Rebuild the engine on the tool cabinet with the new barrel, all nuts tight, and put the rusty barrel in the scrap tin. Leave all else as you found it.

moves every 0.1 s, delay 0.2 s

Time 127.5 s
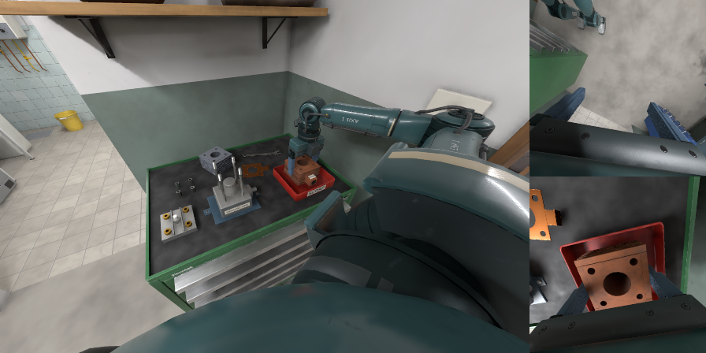C542 R533602373499600500588500547092e590541324 L368549207501600499430500428110e404503141 E454542

hold
hold
R500500499500501500518
hold
hold
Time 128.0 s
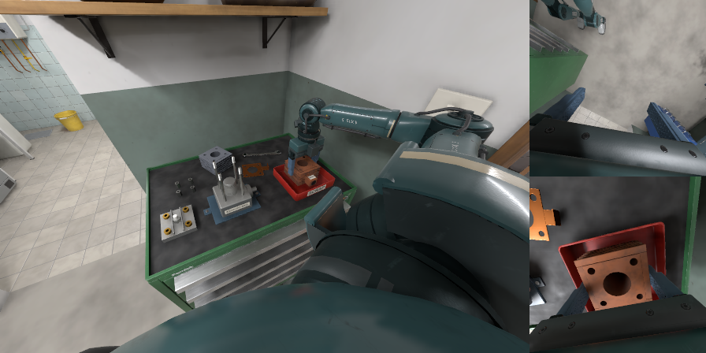C542 R533602373499600501588500547092e591542324 L368548207501600499430500428110e404503141 E454542

hold
hold
hold
hold
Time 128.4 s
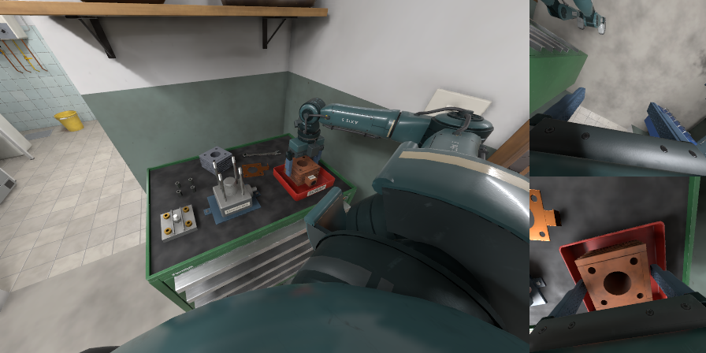C542 R533602373499600501589500546110e591542324 L368549207501600499430500428110e404503142 E454542

hold
hold
R501501501
hold
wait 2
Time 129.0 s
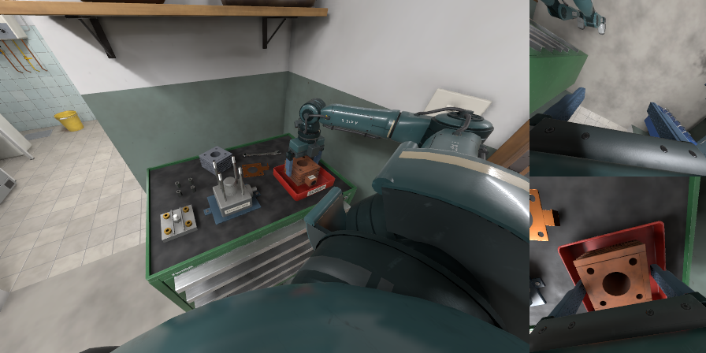C542 R534602373499600501589500546110e591542324 L368549207501600500430500428110e404503142 E454542

R499487500
R499475500
R496470500500499500500
R492473502500498500500
R480482505500497500500
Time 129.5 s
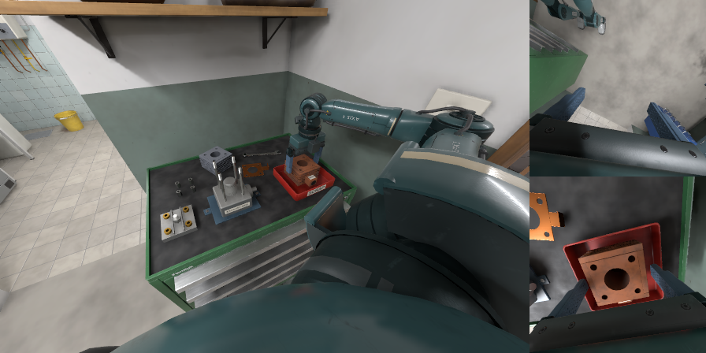C542 R533597373499600501589500546110e591542324 L368549207501600499430500428110e404503142 E454542

R467491507500496500500
R456497509500494500500
R448500510500493500500e460474527
R445501510500493500500e455474526
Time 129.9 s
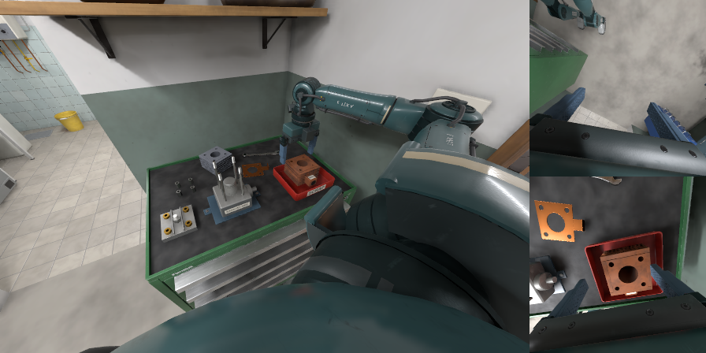C542 R525589375499600501587500550110e585537330 L368549207501600499430500428110e404503142 E454542

R445499511501493500500e452480523
R445501511500493500500e449486520
R445502511500493501500e448489516
R445501511500492501500
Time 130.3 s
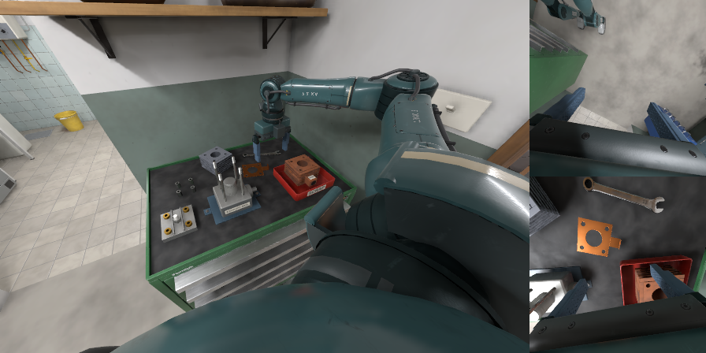C542 R502589379500600501581500559110e566528341 L368549207501600499430500428110e404503142 E454542

R446501511500492500500
R445501511501493500500
R446501511501493501500
R451501511500493501500
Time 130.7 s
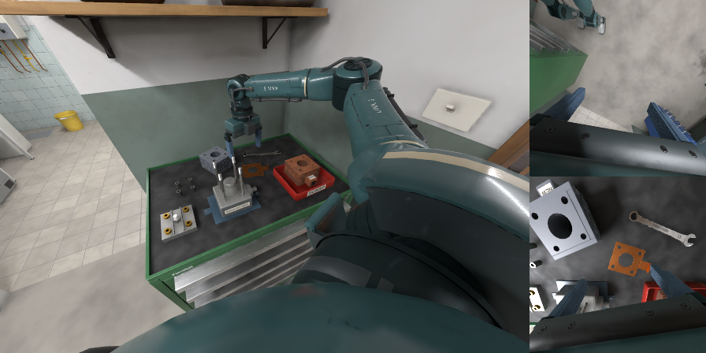C542 R478589384500600500574500568110e542524346 L368549207501600500430500428110e404503142 E454542

R457503510500494500500
R466506508501496500500
R475507505501497500500
R487505503
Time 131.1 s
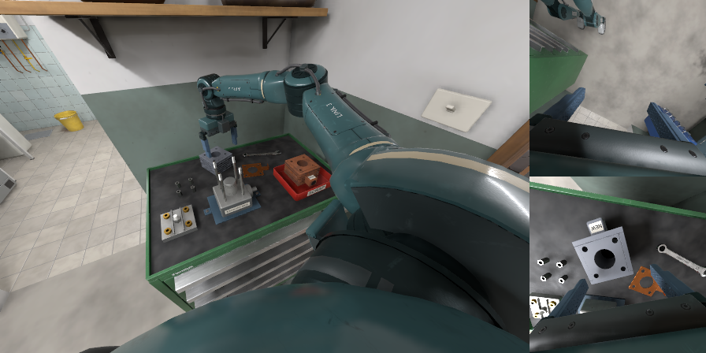C542 R457590389499600500567501575110e518527345 L368549207501600499430500428110e404503142 E454542

hold
hold
hold
hold
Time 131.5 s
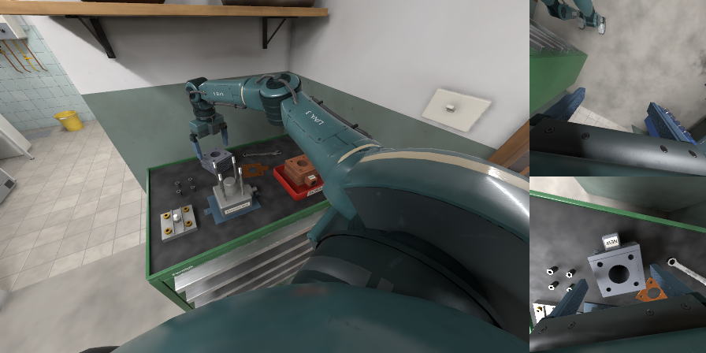C542 R450592390500600500565500576110e508530343 L368549207501600499430500428110e404503142 E454542

R500507501500499500500
R500515501
R500519501
R500517501
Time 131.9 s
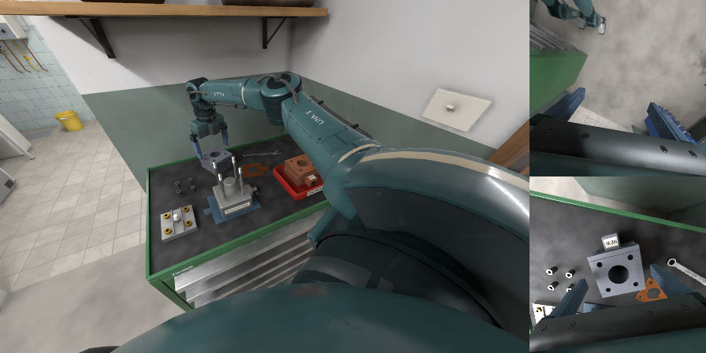C542 R450593390499600501564500577110e508531343 L368549207501600500430500428110e404503142 E454542

R500516500
R500514500
R500509500
hold
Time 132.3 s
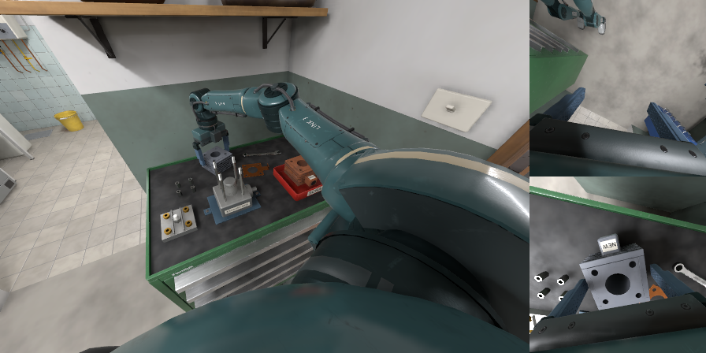C542 R450601390500600500564500577110e507535343 L368549207501600500430500428110e404503142 E454542

hold
R500499500500500500460
R500499500500499500460
R500500500500499500460
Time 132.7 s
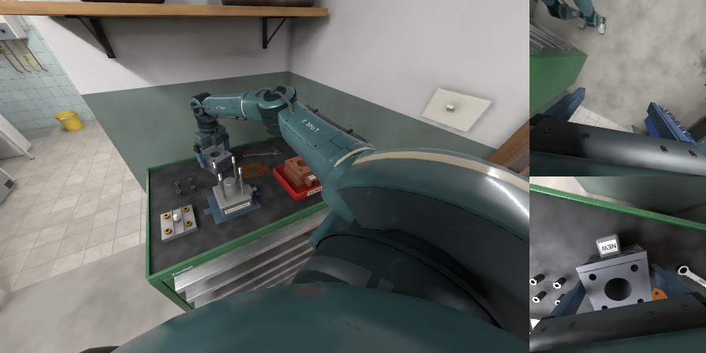C542 R450603390500600500564500577110e507536343 L368549207501600500430500428110e404503142 E454542

R500500500500500500460
R500500500500501500490
R500500500500500500490
R500500500500500500490
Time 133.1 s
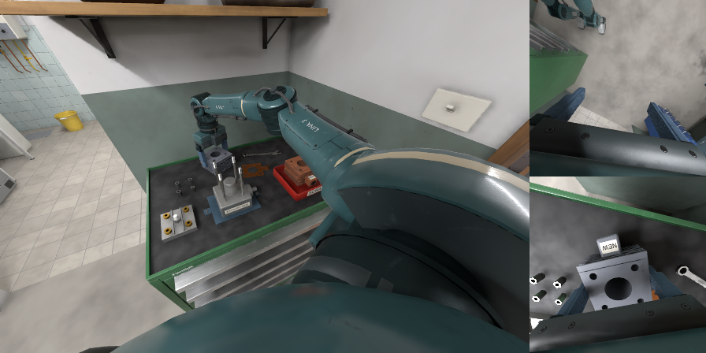C542 R450603390500600500563500577092e507536343 L368549207501600500430500428110e404503142 E454542

hold
hold
hold
hold
R501488499500498500500
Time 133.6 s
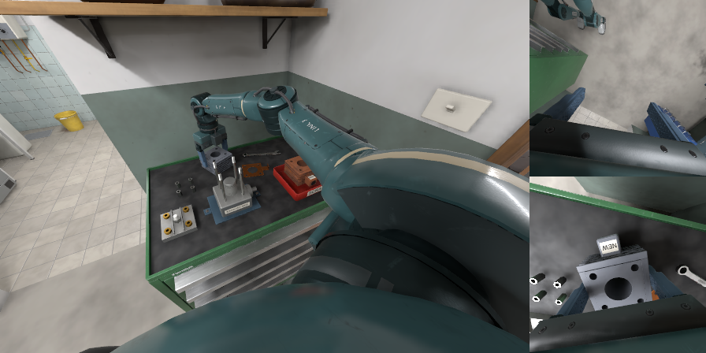C542 R450603390500600500563500577092e507536343 L368549207501600500430500428110e404503142 E454542

R502476496500493500500
R505459489500481501500
R508446480500470501500
R512444475501462501500e532466504
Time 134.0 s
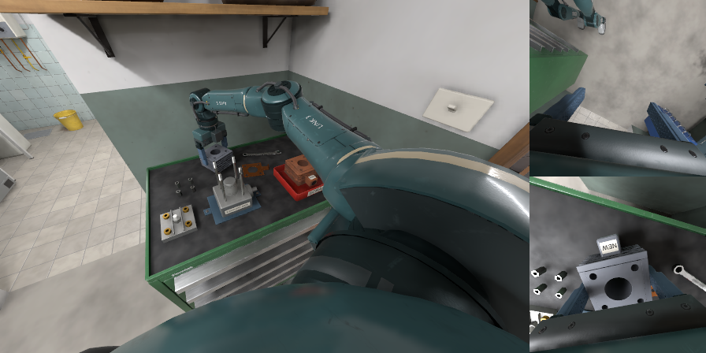C542 R451598389500600500557500582092e509534343 L368548207501600499430500428110e404502141 E454542

R512448473500458500500e529471501
R513450472500456500500e527477500
R512449471500456501500e525478498
R513449471500455500500e523482497
